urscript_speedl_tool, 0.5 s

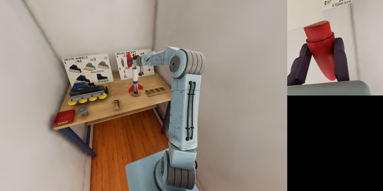R -110 307 706, -85 30 42, -44 -1 -90, 37. Camera 617, 0 67 74, 100 0 0

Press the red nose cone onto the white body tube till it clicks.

speedl(in_tool([0.027, 0.002, -0.075, 0.00, 0.00, 0.00]), a=5)
rq_move(255)
